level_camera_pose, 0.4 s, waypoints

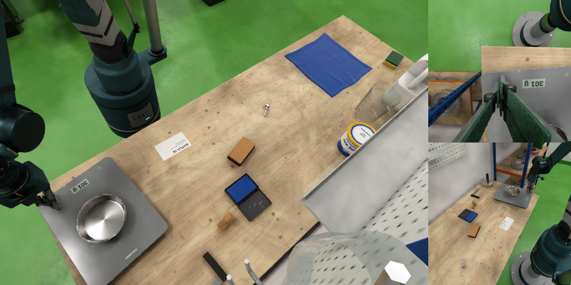R -479 852 226, 0 100 0, 79 0 62, 0. Camera 903, 5 88 48, 100 -6 0
R380713306500600500579500562000

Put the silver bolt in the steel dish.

R382703307500600500579500562040
